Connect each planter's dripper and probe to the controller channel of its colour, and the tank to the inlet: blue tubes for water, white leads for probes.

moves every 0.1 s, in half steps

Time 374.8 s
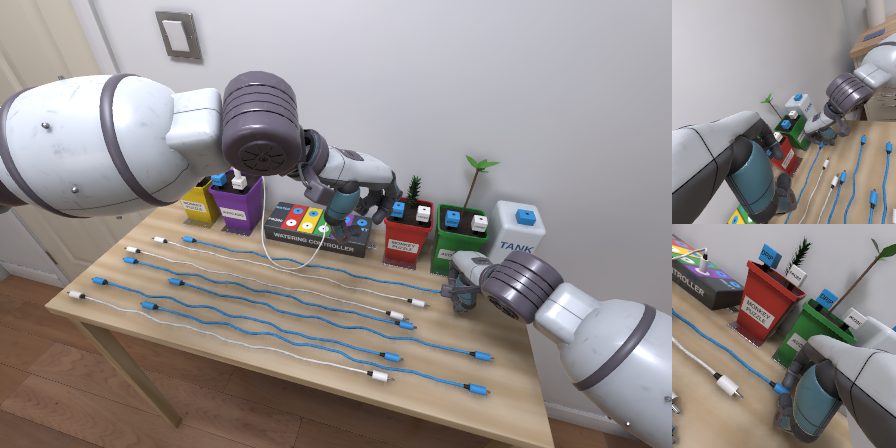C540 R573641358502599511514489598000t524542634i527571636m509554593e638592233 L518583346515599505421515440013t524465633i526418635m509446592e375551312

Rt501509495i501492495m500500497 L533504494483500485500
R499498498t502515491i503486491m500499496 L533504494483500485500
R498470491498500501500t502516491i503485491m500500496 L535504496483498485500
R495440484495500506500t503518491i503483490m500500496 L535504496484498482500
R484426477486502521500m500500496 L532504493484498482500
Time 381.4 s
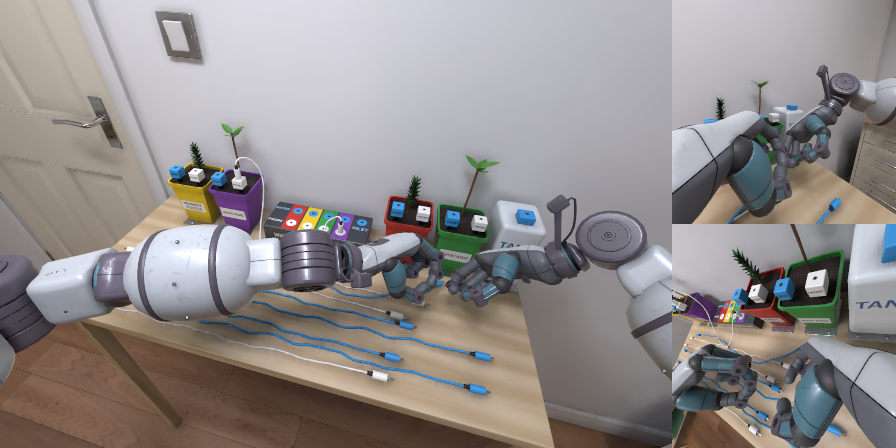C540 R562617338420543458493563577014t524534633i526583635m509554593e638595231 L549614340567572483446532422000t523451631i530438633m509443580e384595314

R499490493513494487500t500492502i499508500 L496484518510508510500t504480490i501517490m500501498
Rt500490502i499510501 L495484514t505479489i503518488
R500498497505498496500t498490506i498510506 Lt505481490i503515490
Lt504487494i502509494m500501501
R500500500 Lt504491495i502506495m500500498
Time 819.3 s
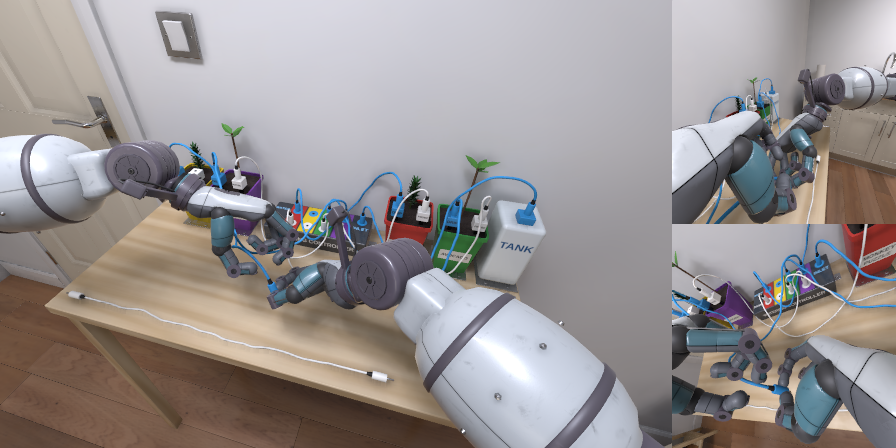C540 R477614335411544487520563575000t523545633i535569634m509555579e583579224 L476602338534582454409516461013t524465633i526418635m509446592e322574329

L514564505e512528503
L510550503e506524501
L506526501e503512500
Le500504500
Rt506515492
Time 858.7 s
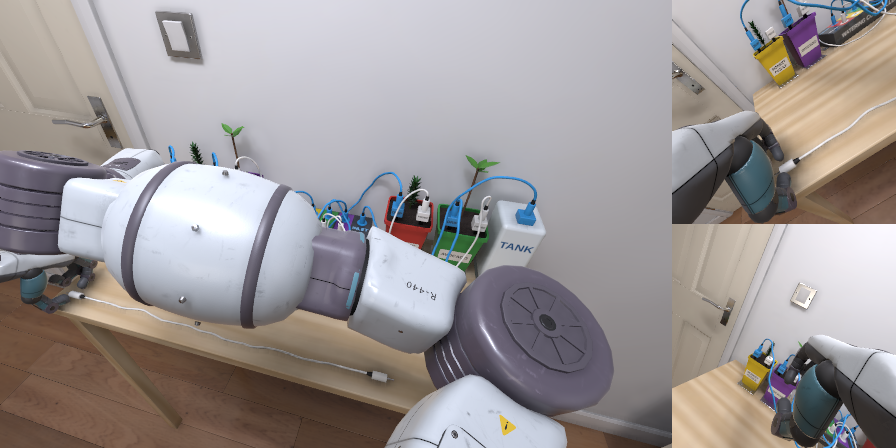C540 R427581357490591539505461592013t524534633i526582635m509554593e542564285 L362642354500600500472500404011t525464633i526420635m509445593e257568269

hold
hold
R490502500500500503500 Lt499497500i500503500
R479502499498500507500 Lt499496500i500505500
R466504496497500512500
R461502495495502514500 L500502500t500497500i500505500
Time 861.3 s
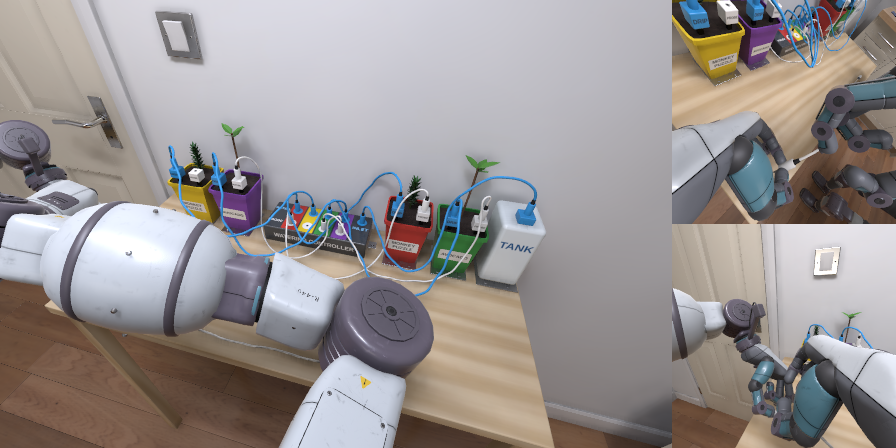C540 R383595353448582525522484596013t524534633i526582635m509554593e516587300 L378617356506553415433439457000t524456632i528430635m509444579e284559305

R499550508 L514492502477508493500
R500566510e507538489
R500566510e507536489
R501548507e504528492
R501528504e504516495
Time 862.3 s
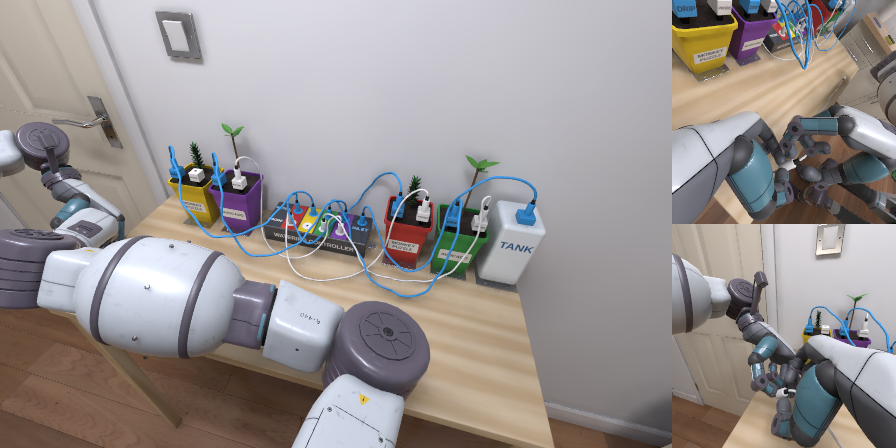C540 R383610356448582525522484596013t524534633i526582635m508554592e517596297 L379615356505543410430437466000t524456632i528430635m509444579e288561309

R496504501504506495500t500503500i500496500
R491512505507514487500t500505500i500495500
R486516505509516485500i500495500
R486516505507510489500i501495500
R492510506i501495500
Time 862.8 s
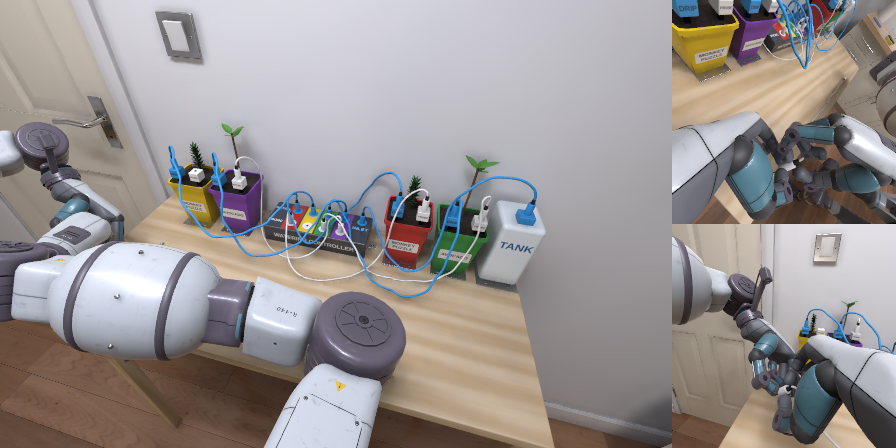C540 R381612357457584534529477593005t524539633i527576636m508554591e510595300 L379615356505543410430437466000t523456632i528430635m509444579e288561309

Rt500501500i501495500
R498504501t500503500i499500500
Rt500504500
Rt500504500
Rt500504500
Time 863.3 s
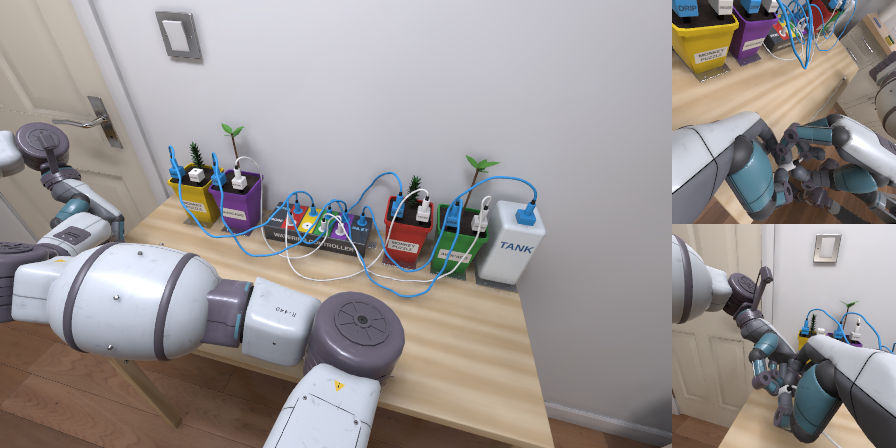C540 R382613357457584534529477593001t524543634i526576636m508554591e510595300 L379615356505543410430437466000t523456632i528430635m509444579e288561309

Rt500504500
Rt500503498i501495498m501501501
Rt501511493i502486493m501501498 Lt505485494i503516490
Rt503519488i505479488m501500496
Rt503522488i505478487m500500496
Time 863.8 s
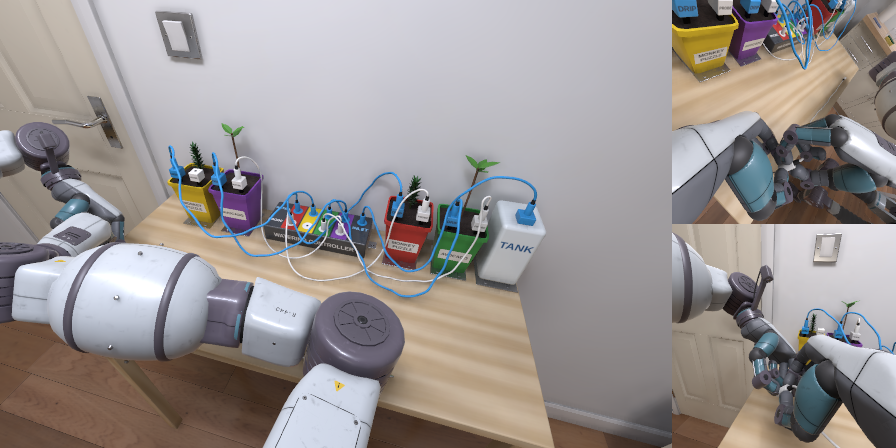C540 R382613357457584534529477593000t524545632i527573635m509554588e510595300 L379615356505543410430437466000t523456632i527430635m509444579e288561309

Rm500500496
Rm500500496 Lt505487494i503514491
Rm500500496 Lt502494498i501507497
Rm500500496 L502500499t499500500i499500500
L500502500t500501500
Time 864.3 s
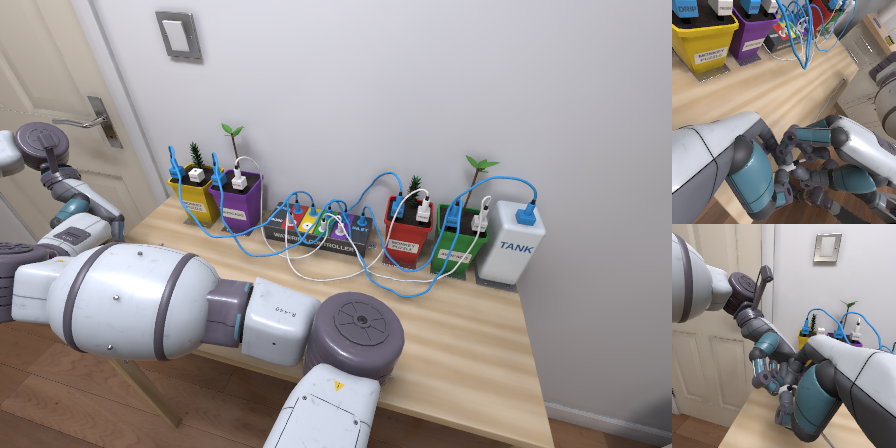C540 R381613357457584534529477593000t524545633i527573635m509555582e510596300 L379615356505543410430437466000t522458633i527430636m509444579e288561309

Rt504522488m500500496 Li500499500
L496506501t501501499i500499499
L492508503t501501499i500498499
L484514512t501506500i500493499m500501502
L479516522t501510502i499488500m500501507
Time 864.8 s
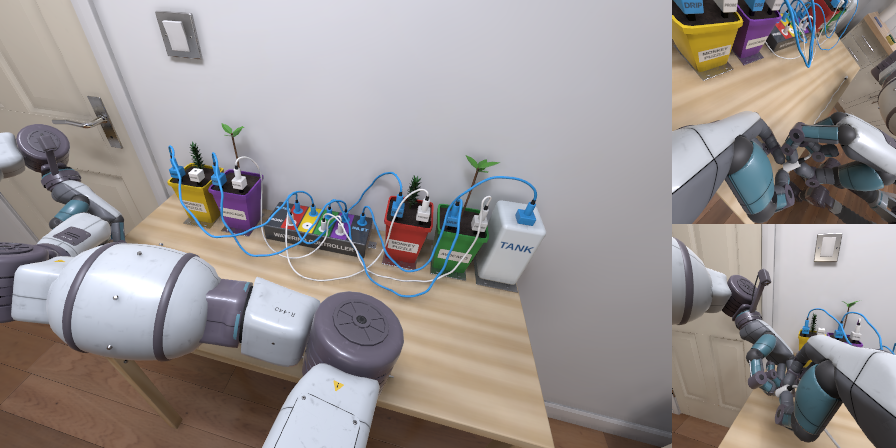C540 R381613358458584534529477593000t524545633i527573635m509555579e509596301 L377617358505543410430437466006t523462632i527425635m509445580e288562309

L476516531t501507501i499491500m500502509e514500512
L477510538t500502500m500501509
L485506529m500500507
L493506513t500498500
hold
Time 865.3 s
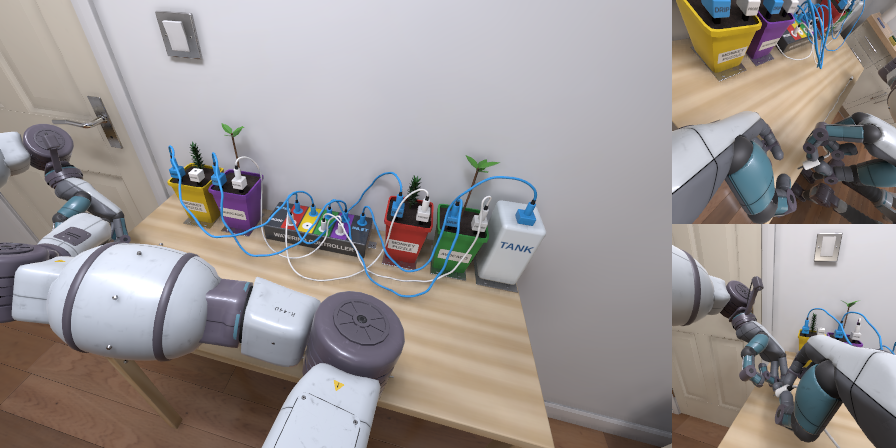C540 R381613358458584534529477593000t524545633i527573635m509555579e509595300 L373620364505543410430437466013t524466633i526418635m509446592e291562311

L500498500m500500501
hold
Lm500500501
Lt500502500i499499500
R507488512501492494500 L498496501506502501500t500506500i499495500
R518470529502482486500 L497488502517502499500t500509500i499492500
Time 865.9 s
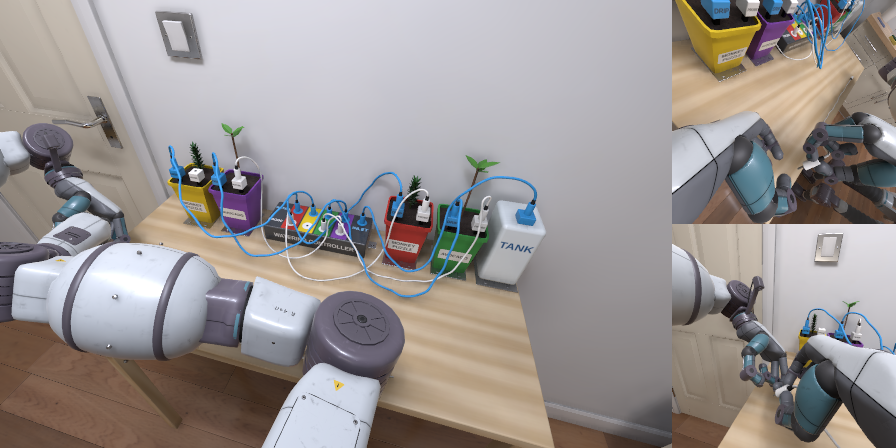C540 R382613358458584533527477593000t524545633i527573635m509555579e510594300 L373619364504544410430437466015t524467633i526416635m509446593e291562311

R532448548503470478500e540428496 L495478504529502498500t500511502i499490502
R541436559503462472500e548410493 L494474502537502499500t497509506i498490507
R546426566503456468500e547400492 L493472501542502498500t498506505
R547426567501454466500e534404491 L494474502543502497500t500503503
R546424568504454466500e525408490 L492474503543502497500t501502502
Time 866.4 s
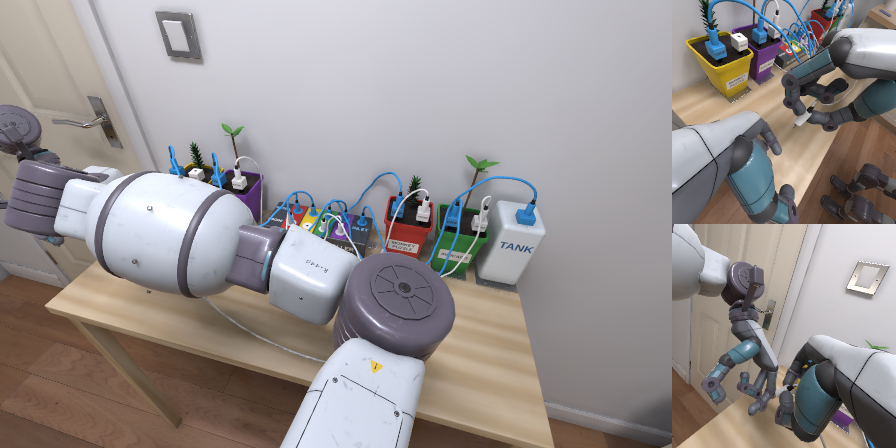C540 R392598372472593524489472596000t524545633i527573635m509555579e519573299 L371615366503570429428452450034t522479638i523403642m509446593e282558303

R547424570505454468500e514412492 L492474503542504498500
R547426570504456466500 L491474502542504498500
R546428568504456466500 L493476501542502498500
R543428568504454466500 L491474502543502497500
R544428567504454466500 L490478500543502497500
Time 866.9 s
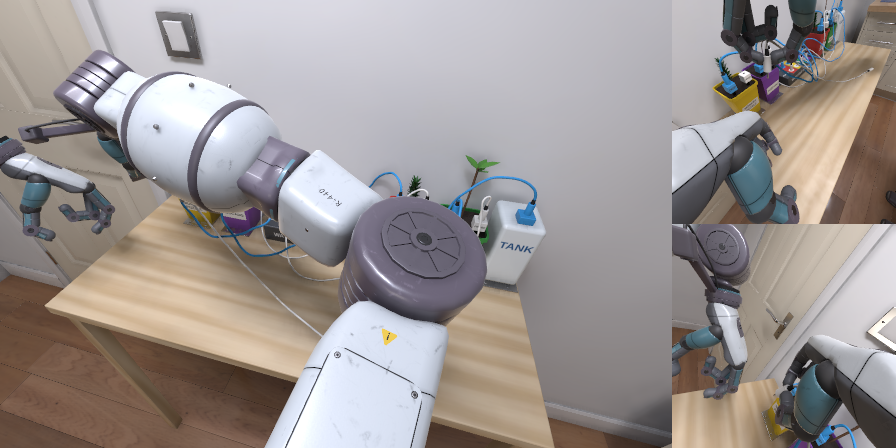C540 R404579389492598520446479581000t524545633i527573635m509555579e519554298 L369609368503591459426474438035t523480640i523403642m509446593e271557291

R546432576504456466500 L491478502543504497500
R548442587504460469500 L493478501543504497500e466504450
R544472602503472478500 L493478501542502498500
R539506612503484488500e427504527 L492480499542502498500
R527558593e447530523 L491480502542502498500
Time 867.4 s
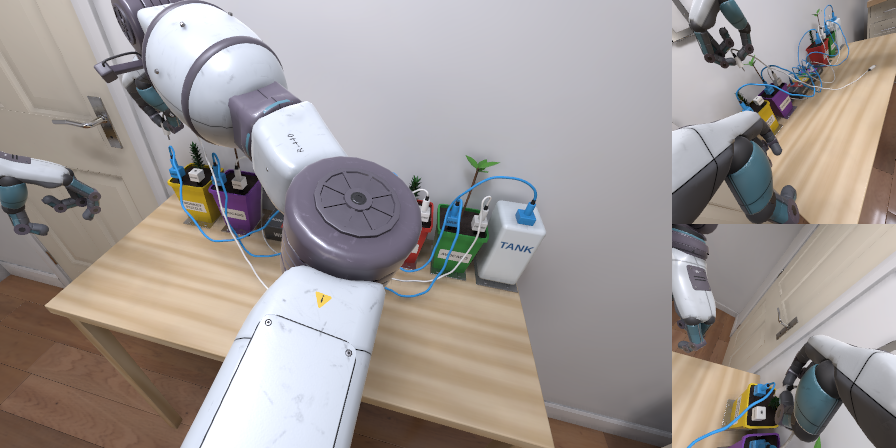C540 R416569412507597521421492561000t524545633i527573635m509555579e503548303 L368604370504600495424500435035t523480640i523403642m509446593e262559279

R517600558e483550514 L491482502543504497500e469518448
R508612524e506558508 L493484501536504497500
R503586508e512542503 L497484500529502498500
R500554500 L498494497517500499500
R500524500
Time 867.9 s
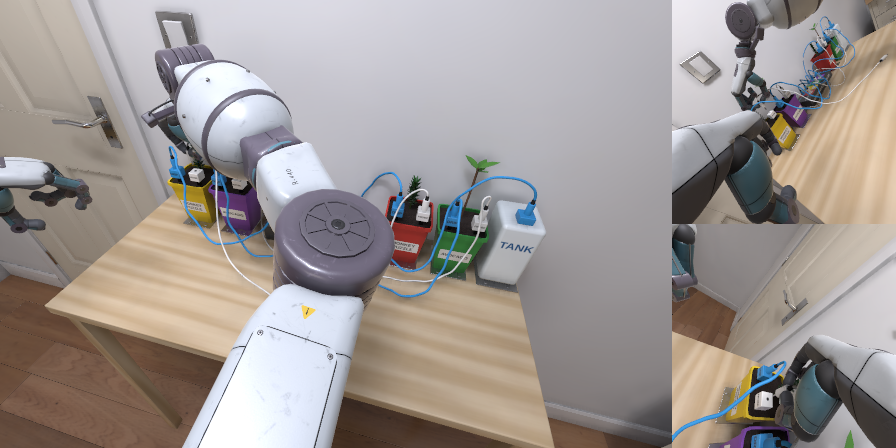C540 R418590420508597522421493561000t524546633i527573635m509555579e502559305 L366600371506597523423519439035t523480640i523403642m509446593e257563269

hold
hold
hold
hold
hold
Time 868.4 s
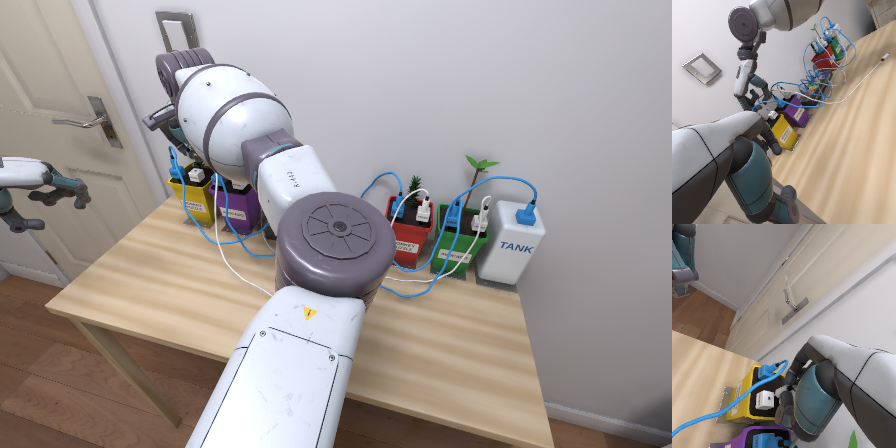C540 R418590420508597522421492561000t524546633i527573635m509555579e502559305 L366600371506597524423520439035t523480640i523403642m509446593e257563269

hold
R501510502
R501518502500500497500
R501522502
R500516500
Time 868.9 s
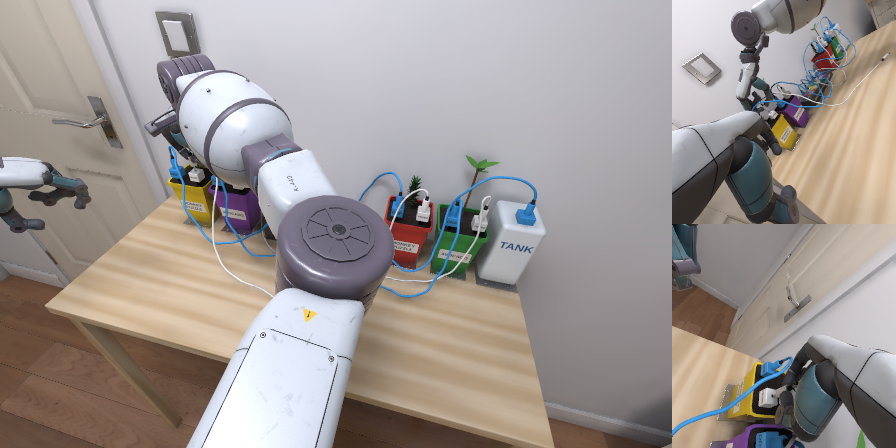C540 R418594420509597522421493561000t524546633i527573635m509555579e502560305 L366600371506597524423520439035t523480640i523403642m509446593e257563269

R500514500
R500512500
R500512500
R500512500
hold
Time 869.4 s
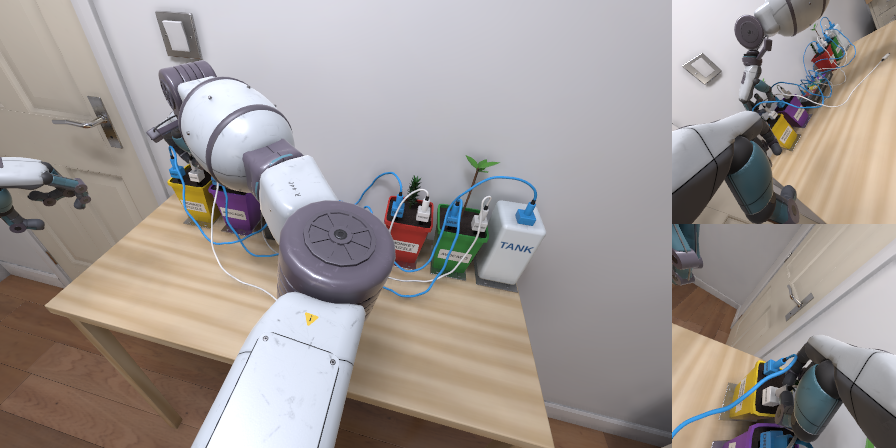C540 R418596420509597523421493561000t524546633i527573635m509555579e503562305 L366600371506597524423520439035t523480640i523403642m509446593e257563269

hold
hold
hold
R501512502
R501520502
R501526502
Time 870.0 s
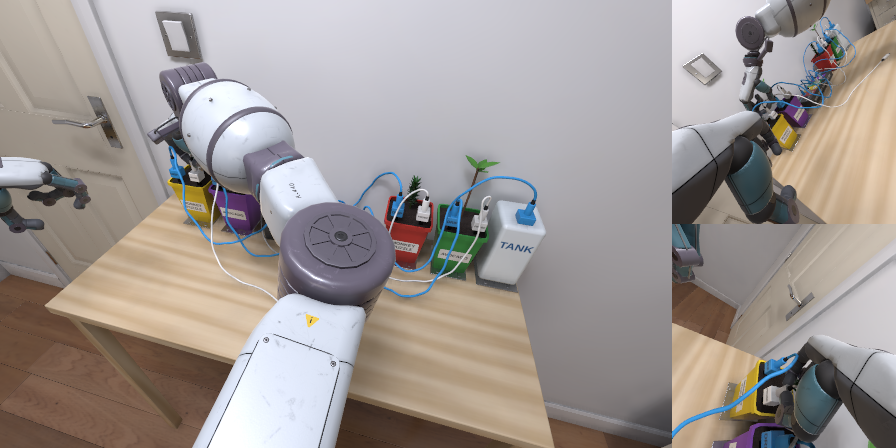C540 R418597420509597523421493561000t524546632i527573635m509555579e503562305 L366599371506597524423520439035t523480640i523403642m509446593e257563269

R502528503
R501528504
R502530503
hold
hold
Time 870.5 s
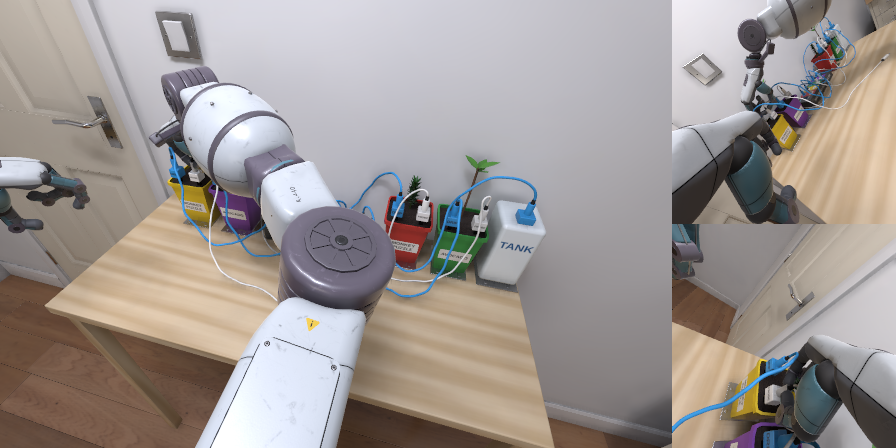C540 R418598420508597523421492561000t523546632i527573634m509555579e503564305 L366599370506597524423520439035t523480640i523403642m509446593e257563269

hold
hold
R500516503
R498504501e502492496
R500500500
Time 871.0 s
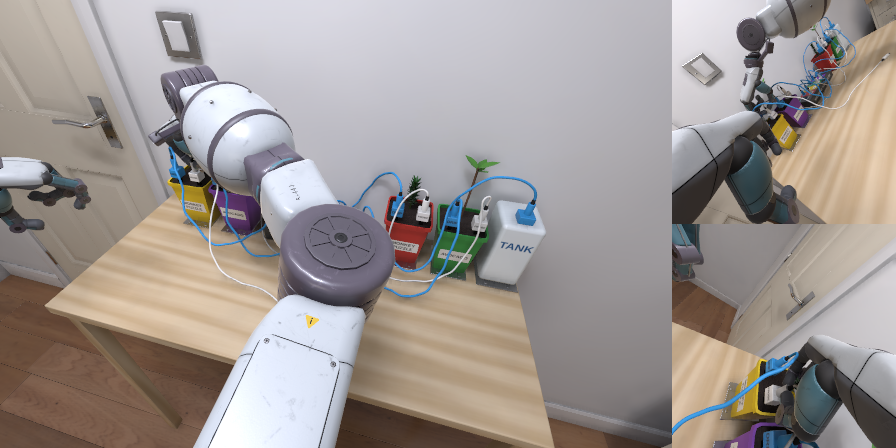C540 R418597420509597522421493561000t523546632i527573635m509555579e503563305 L366600371506597524423520439035t523480640i523403642m509446593e257563269

R500496500
hold
hold
Rm500501500 L513498497t501498496i501502497
Rt503515492i503485492m500500503 L528494493500502500500t501494493i501505493
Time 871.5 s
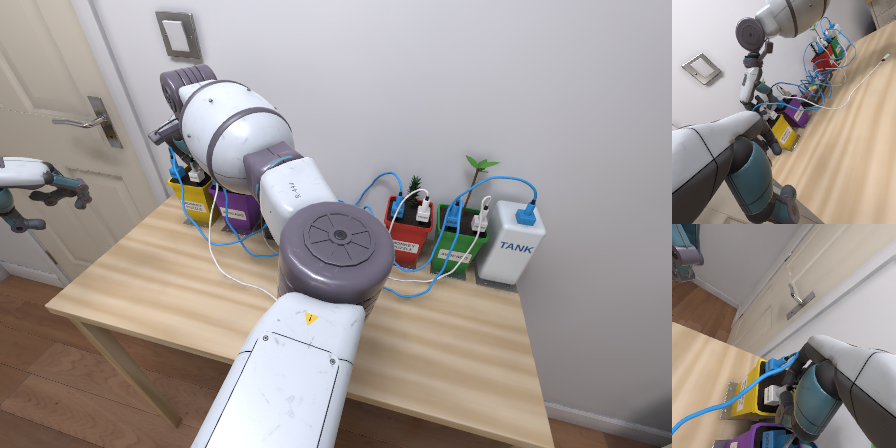C540 R418597420509597522421493561000t524546633i527573635m509555579e503562305 L367600371506597524423520439033t524479638i524405640m509446593e257562269

Rt502502497i501497497m500498508 L543492490500502503500t501491494i502508494
R499492498t500492501i499506500m500500510 L549488488500502503500t500489497i501509497
R499468488t500491501i499507500m499502510 L553488487500502503500i501510499
R497434480t500491501i499507501m499501511 L553488487498504501500i501505500
R498400468t500496501i499503501e514446489 L553488487498504501500t500497500i500504500
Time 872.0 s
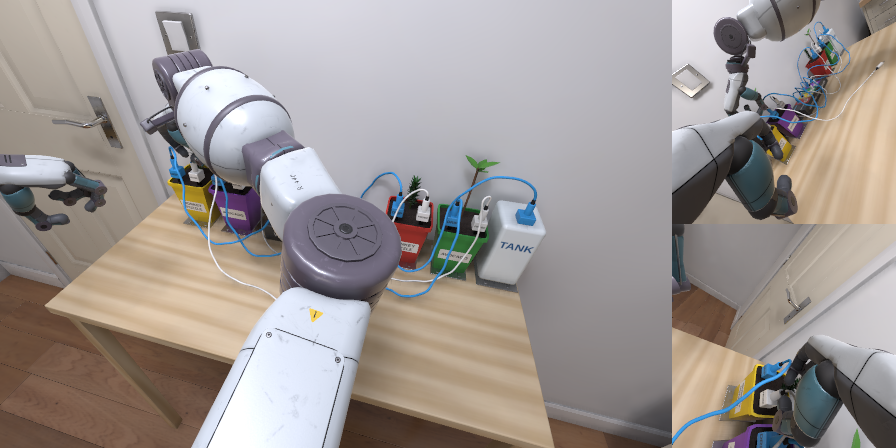C540 R418589418509597523421493561011t524536633i526580635m508555593e504559305 L380597368505597523421518441015t524467634i526417635m509446593e261559277

R500386457500502500500t500499500m500499502e522436483 L553488487500502503500t500500499
R507414424500512503500t500501500i500499500e556444474 L555488485500502503500t500500499i500501500
R512456392498522504500e585460459 L556488487500502503500t500502499i500502499e525480536
R519496371496530505500e597472452 L556492487497504502500t501498499i501505498m500500498
R521498367496532505500 L557484489t500499501i500500499m499500500
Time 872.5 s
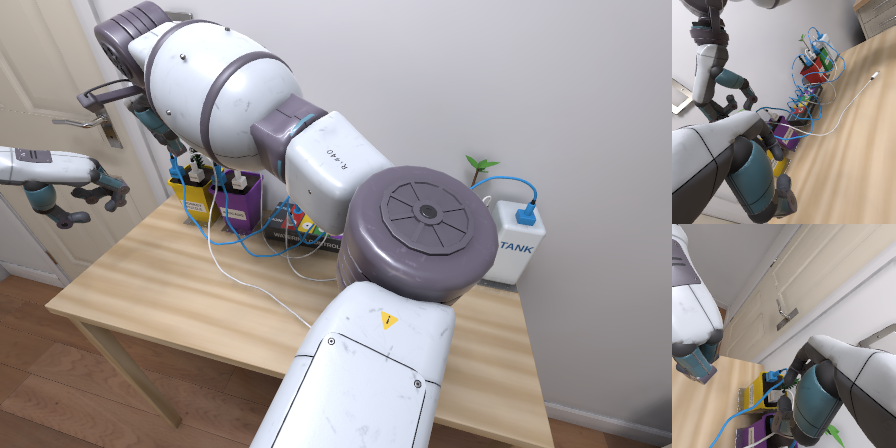C540 R420573394510597521432491573010t524537633i526580636m508554593e519546297 L394594365503598521419515443012t524466632i526421634m509446592e268554286

R532520366495536506500 L552492485497502502500t500498500i500502500m500500499
R543522373495540506500 L553490487500502503500t500500501i500497501m500500501
R566528386493544508500e584492442 L554488488500502503500i500498501
R585534398493546508500e582496439 L553490487500502503500
R603538414493546508500e581502435 L553488487498504501500
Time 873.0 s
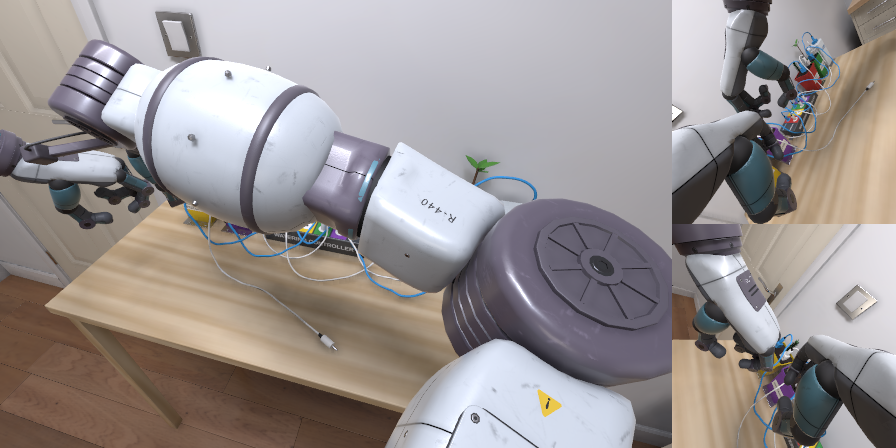C540 R435580364510598515464489593010t524537633i526580636m508554593e541544283 L407591361501598521418513444013t524466633i526418635m509446593e276548295

R612544428492546506500e575514437 L555492485498504501500
R617540439492548506500e576514431 L555486490500502503500
R620540442493548508500e572518429 L554486488500502503500e544470534
R620542439493548508500e569522426 L553488487498502504500e543470532
R622540438495548506500e565522424 L553488487498502501500e541474529
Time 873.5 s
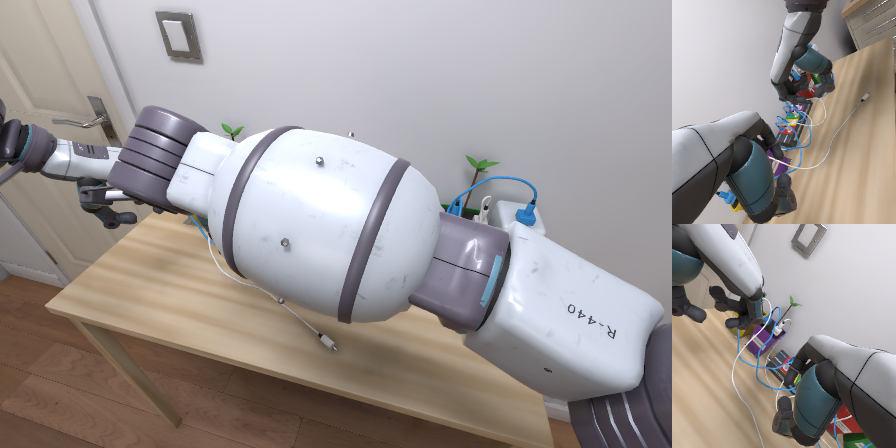C540 R465590348506600508504492600010t524537633i526580636m508554593e560549265 L421588357499598519417510446013t524466633i526418635m509446593e286543304

R621542441494548505500e563526421 L553490487498504501500
R621544441494548505500e559522416 L553490487498504501500
R620546442494546505500e553524415 L554488488500502503500
R620548442495546506500e550524411 L554488488500502503500
R609566448495542506500 L555488485500502503500
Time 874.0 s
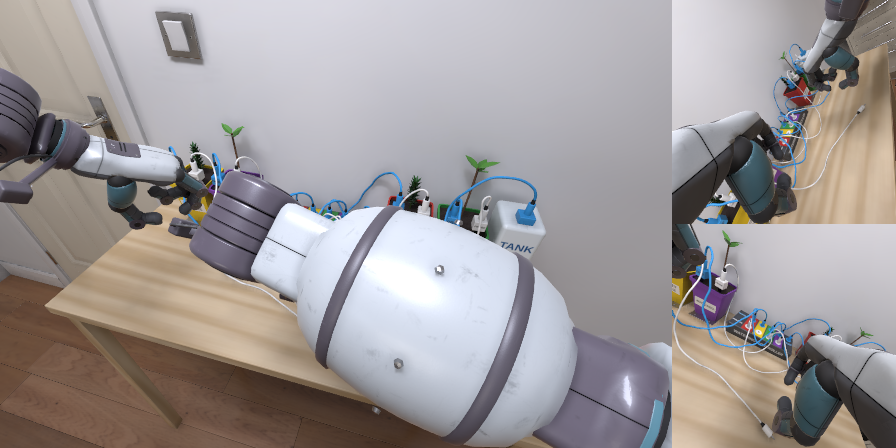C540 R494601333502600502544497590010t524537633i526580636m508554593e575555243 L434585354498598518415508448013t524466633i526418635m509446593e298537312

R592586456495536504500 L555488485498502501500
R561616470496524501500 L553492487497502502500
R530626487497512500500e513550477 L551490491498504501500
R509612495e505540494 L542490492
R502582499500502500500e500528503 L529492492500502500500
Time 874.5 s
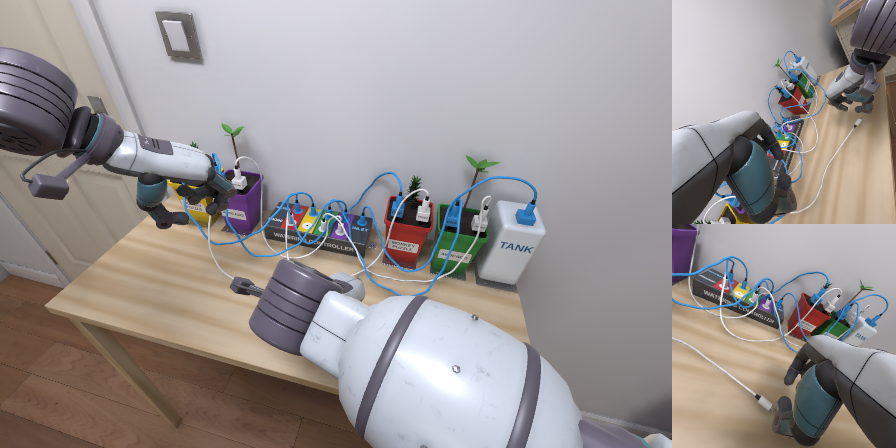C540 R505628327500600500556500583010t524537633i526580636m508554593e580567232 L446583351497598517414506450013t524466633i526418635m509446593e310533318

R499542498e498516504 L515496493
R499514498500500500500e500508500
L500500500500500500500
R500500500 L498500501
hold
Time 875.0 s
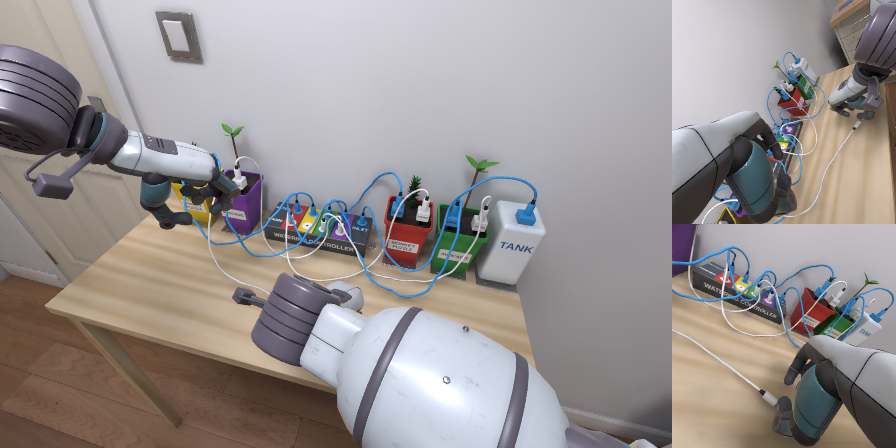C540 R505632327500600500557500583010t524537633i526580636m508554593e580569232 L448582351497598517414506450013t524466633i526418635m509446593e312532319

hold
R497516500
R494532499500502500500
R493542498
R496540498
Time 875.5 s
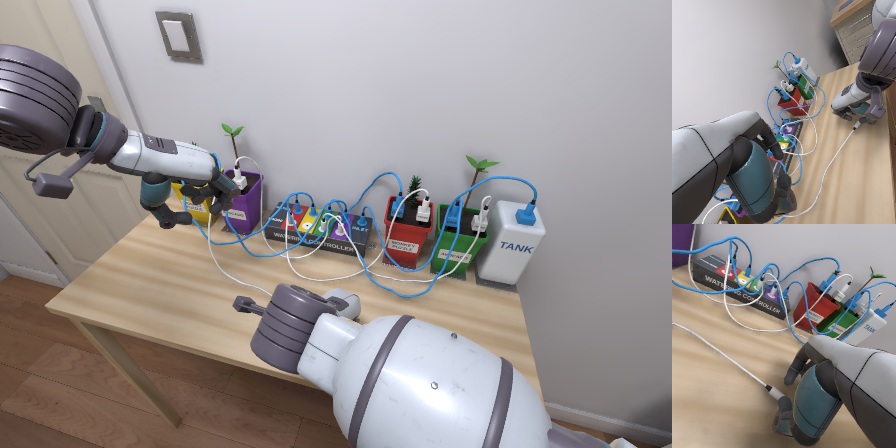C540 R504638327500600500557500582010t524537633i526580636m508554593e580572234 L448582351497598517414506450013t524466633i526418635m509446593e312532319

R499530498
R500518500
R500508500
hold
hold
hold
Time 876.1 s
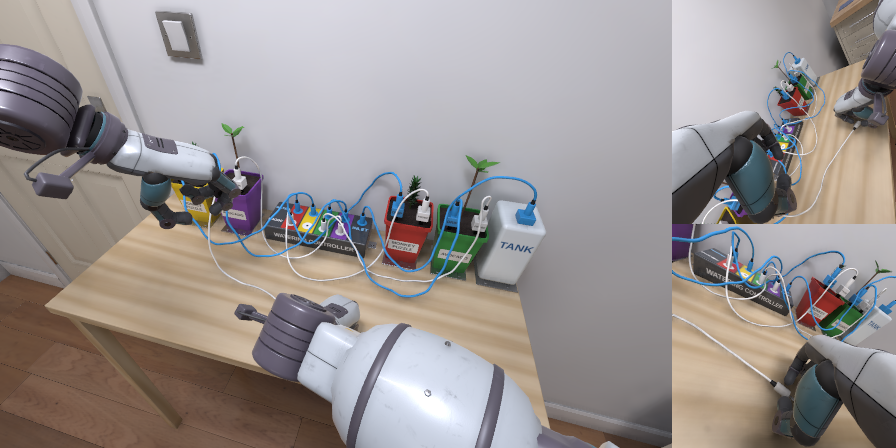C540 R504641327500600500557500582010t524537633i526580636m508554593e579574234 L448582351497598517414506450013t524466633i526418635m509446593e312532319

Rt500502500i500496500 L508502497496500498500
Rt500504500i500495500 L515502493491502495500
Ri500495500 L523502487487504490500
Rt500503500i501495500 L528502483483504488500e505510506
Rt500503500i501495500 L529504482482504486500
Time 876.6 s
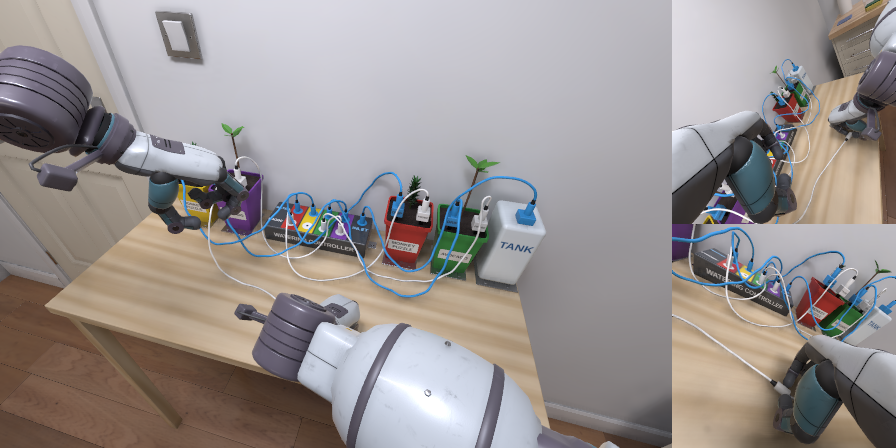C540 R504641327500600500557500582003t524541634i527574636m508554593e579574234 L453583347504600507413507451013t524466633i526418635m509446593e313535320

Ri501495500 L531504484482504486500
Rt500503500i500497500 L532506485482504486500
Rt501504497i501495497m500500498 L531504484482504486500
Rt502511494i502489493m500499496 L532504483481504485500
R500496500t502516491i503484490 L531504484481504485500
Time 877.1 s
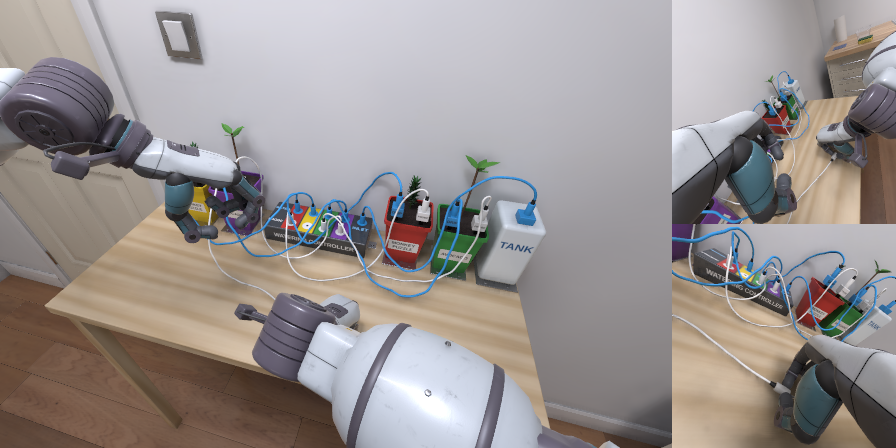C540 R504641327500600500557500582000t524543632i528570635m508554591e579574234 L461584342516598491412509453013t524466633i526418635m509446593e315540323

R500470500501500502500m500500496e502480499 L531506484482504486500e507524512
R497442500499500506500t502516493i502485492m500500496 L531506484482504486500e507524509
R491430502496500524500m501500496 L529504482482504486500e510524510
R482436504490498543500t504515493m501500496 L531504484482504486500
R481452505489498554500m500500496 L531506484482502486500
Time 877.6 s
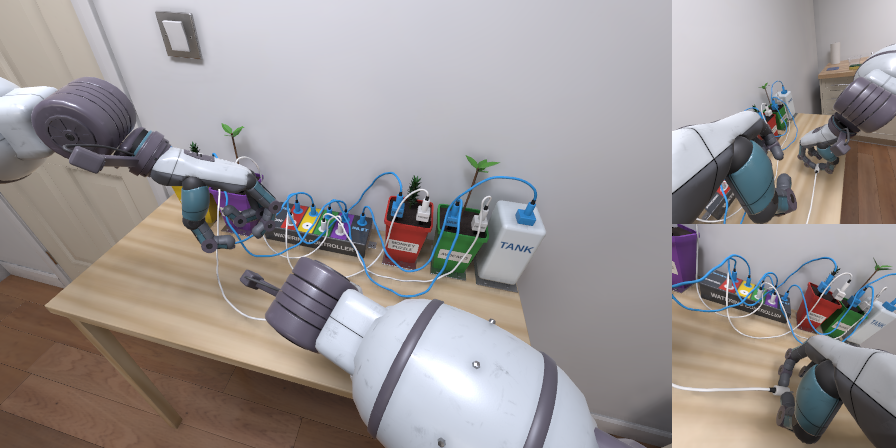C540 R501628327481598496555514582000t522545632i535568635m509554585e581569229 L469585338526593475412512454013t524466633i526418635m509446593e318546325

R480464503489498557500 L533508484481504485500
R478472504489500557500t506515492i496486491m500500496 L532510483481504485500
R476474506490500556500 L532512483482504486500
R478478504490498556500 L532518483483502488500
R478478504489498557500m500502498e507514469 L532528483485502487500e517540512
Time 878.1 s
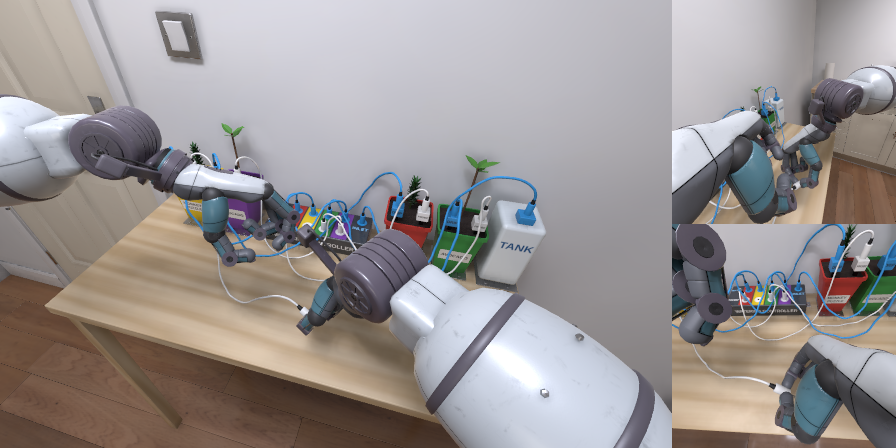C540 R493620327439578487540545580000t523544632i527570635m509554580e584571220 L478588333535585460412515454013t524466633i526418635m509446593e322556329

R478480504489498557500e506514475 L529540485490502490500e513534507
R476480506490500556500 L520546490494502495500e509528505
R478484504491500550500 L512546493
R482488504493500543500 L509546495
R490494503495500526500 L510556500
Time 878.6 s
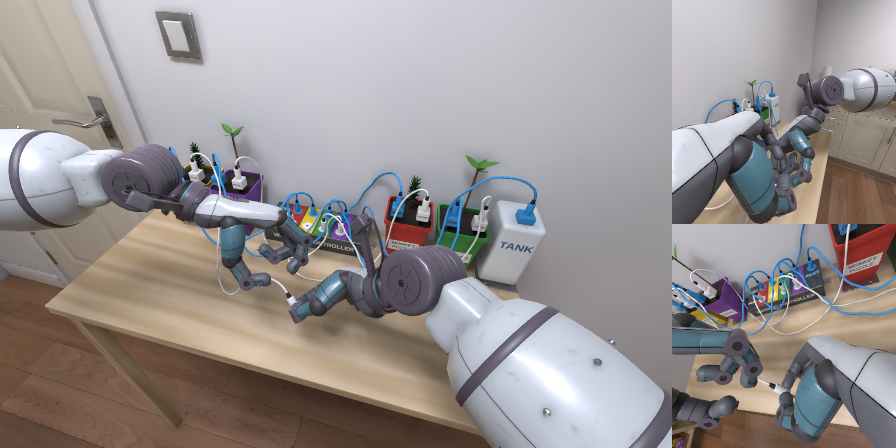C540 R487614328413545481516563576000t523544632i527570635m509556579e585576216 L483598330538582456412516455013t524466633i526418635m509446593e325563330

R496498501 L511568501e512530506
R500500500500500503500 L510564503e508526504
L507550502e507520502
L504524502
hold
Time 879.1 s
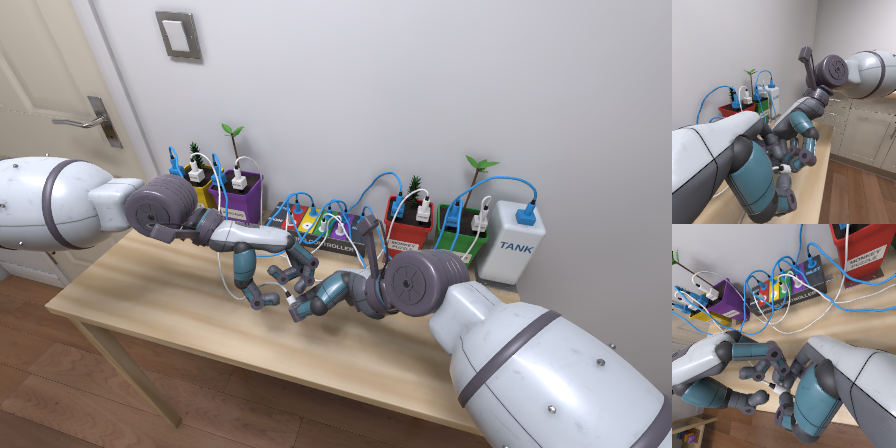C540 R486614328412543481515564576000t524544632i527570635m509556579e585577215 L484611331538581456412516455013t524466633i526418635m509446593e327570331

hold
hold
hold
hold
L503506498501494494500t500496500i500503500
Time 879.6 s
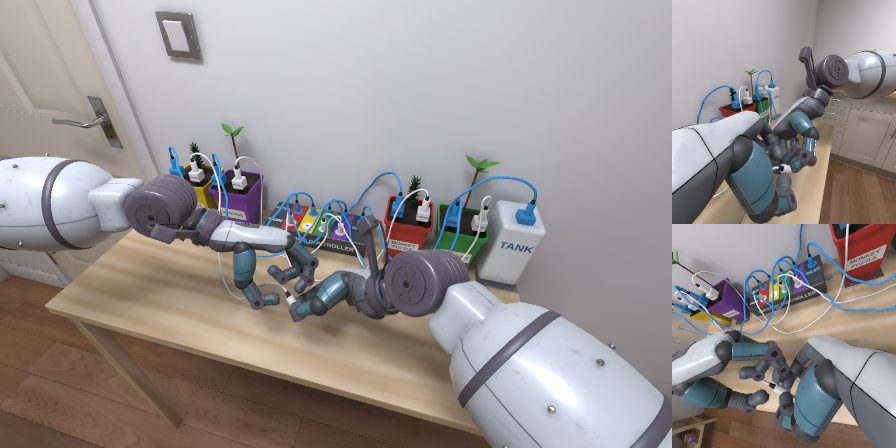C540 R486614328412543481515564576000t524544632i527570635m509556579e585577216 L485611331538581456413516454013t524466633i526418635m509446593e327570331

L505512494500488487500t500495500i500505500
L505516491501486484500
L505514491499486486500i501505500
L505508494500490490500t500499500i501505500
R500500500 Lt500499500i501505500
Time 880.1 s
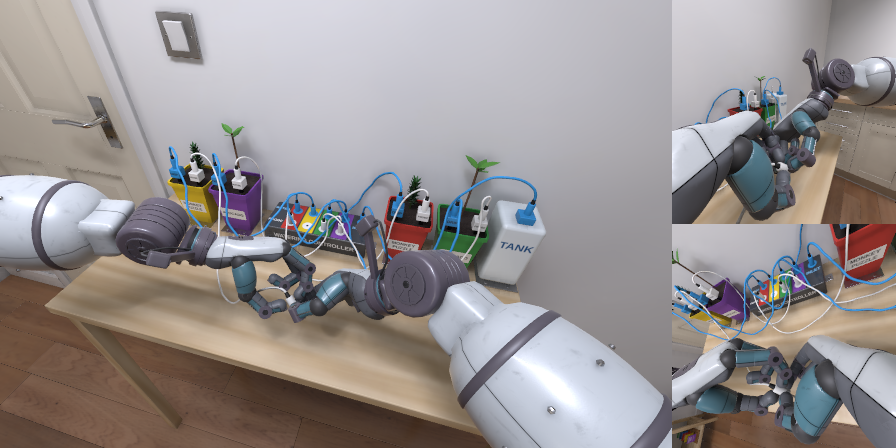C540 R486614328412543481515563576000t524544632i527570635m509556579e585577215 L486613329551577461420525446004t524460633i527426635m509446592e323571330

L502502499t500497500i500505500
Lt500496500i500505500
Lt500496500i500499500
Rt505515493 Lt500496498i501505498
Lt502487493i503513493m500500497
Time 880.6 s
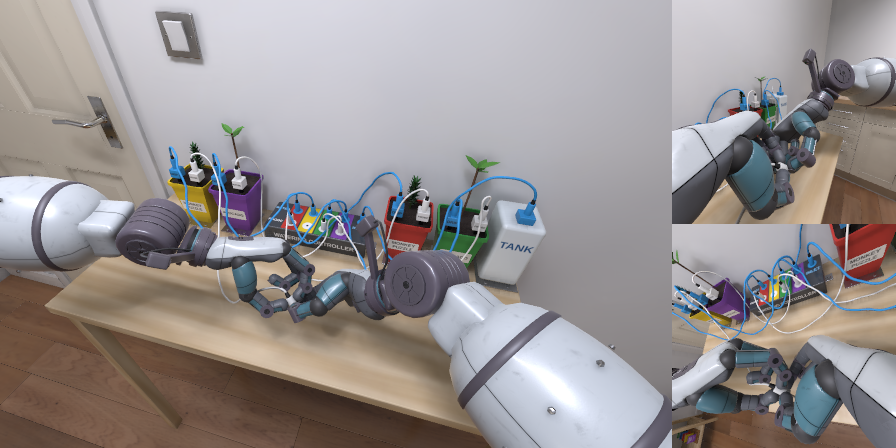C540 R486614328412543481515564576000t524544632i527570635m509556579e585577215 L486613329551577461420525446000t524458633i527428635m509446592e323571330

Lt503479488i504521487m500500496
Lt503477487i504522486
Lm500500496
Li504522486m500500496
Lm500500496
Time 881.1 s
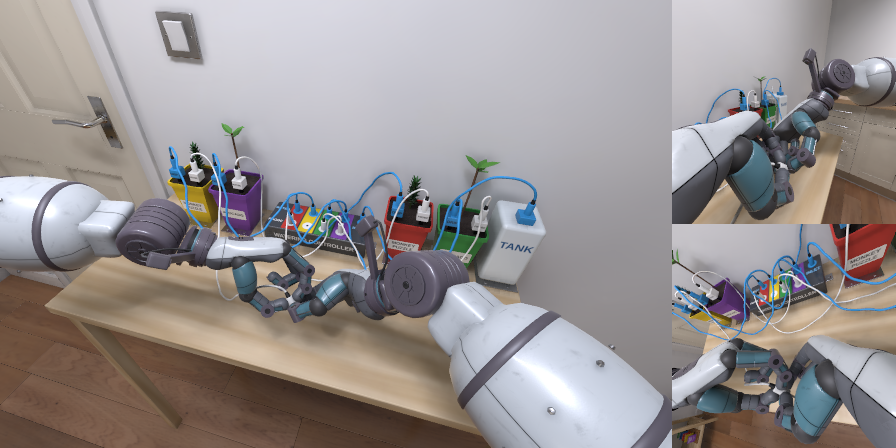C540 R486614328412543481515563576000t524544633i527570635m509556579e585577215 L486613329551577461420525446000t524457633i527429635m509445587e323571330

Lm500500496
hold
Lm500500496
hold
Rt503509496i502491495
Rt500501500i500499500 Lm500500496
R502500499t500499500i500501500
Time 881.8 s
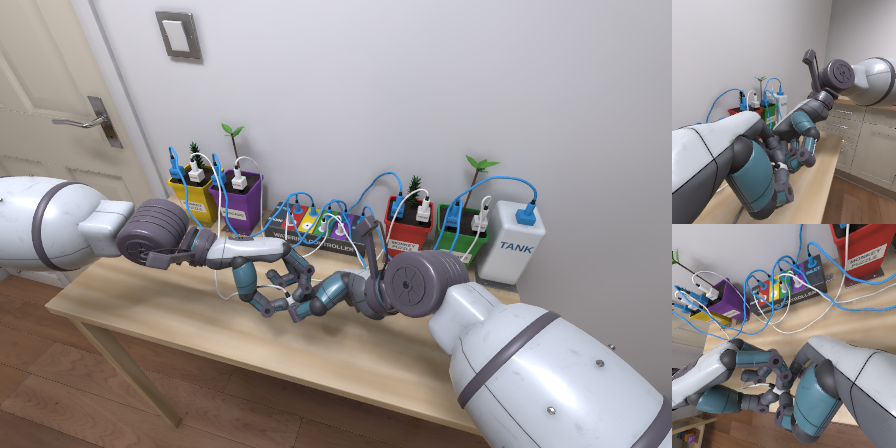C540 R486614328412543481515564576000t524543633i528570636m509556579e585577215 L486613329551577461420525446000t524457633i527429635m509444583e323571330

R503502498
R505504496t501499499i500500499 Lt503480489i504520488m500500497
R506506495i500500499 Lt502484492i503517491m500499497
R513510490t500495500i499504499 Lt502488494i503513493m500499497
R525514483t500491501i499510500m500499506 Lt502489495i501512494
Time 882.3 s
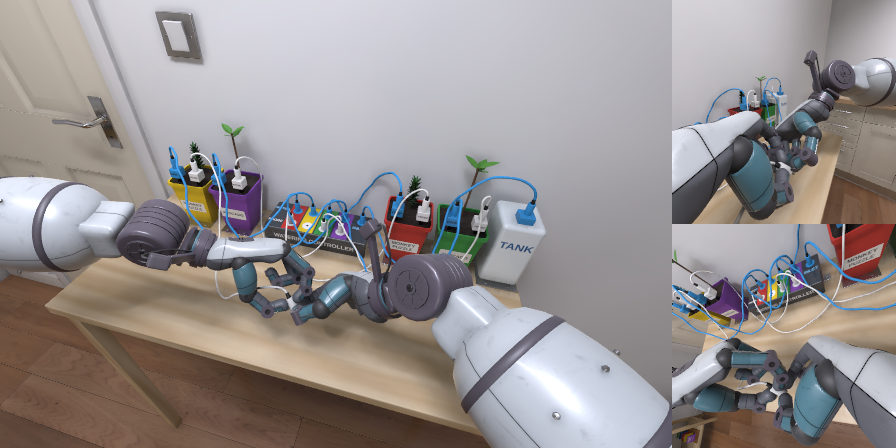C540 R488615327412543481515564576003t524541632i527572635m509556579e585577214 L486613329551577461420525446000t524457633i531430636m509443578e323571330

R536512482t500491501i499510500m500500507
R543508484t500496500m500500507
R537504489t500501500m500500507 Lm500501501
R521504494t500502500m500499506
R507502499m500499506
